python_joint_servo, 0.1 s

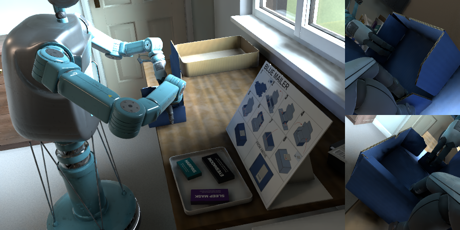R joints 72 39 -79 102 89 -56 -40, 450 -76 772, 0 0 -100, -7 100 0, 24, tips 15 34 125, 22 73 125, 4 73 125. L joints 39 45 -38 117 71 -70 -44, 447 153 791, 20 0 -98, -5 100 -1, 0, tips 15 -37 124, 21 -48 125, 3 -50 125. Torso joints 218. Base. Camera 415 -1221 1457, 3 86 -50, 99 -10 -10
right.servo_j([1.262, 0.687, -1.382, 1.781, 1.552, -0.980, -0.704])
right.gripper.move(0.024)
right.move_thumb(0.015, 0.034, 0.125)
right.move_index(0.022, 0.073, 0.125)
right.move_middle(0.004, 0.073, 0.125)
left.servo_j([0.689, 0.792, -0.661, 2.050, 1.235, -1.227, -0.770])
left.gripper.move(0.000)
left.move_thumb(0.015, -0.037, 0.124)
left.move_index(0.021, -0.048, 0.125)
left.move_middle(0.003, -0.050, 0.125)
torso.move(0.218)
base.move(0.000, 0.000, 0.000)

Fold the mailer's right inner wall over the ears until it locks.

right.servo_j([1.263, 0.686, -1.382, 1.779, 1.552, -0.980, -0.704])
right.gripper.move(0.003)
right.move_thumb(0.017, 0.051, 0.118)
right.move_index(0.021, 0.060, 0.122)
right.move_middle(0.004, 0.066, 0.123)
left.servo_j([0.686, 0.789, -0.665, 2.037, 1.235, -1.226, -0.777])
left.move_thumb(0.021, -0.067, 0.110)
left.move_index(0.018, -0.023, 0.110)
left.move_middle(0.005, -0.041, 0.120)
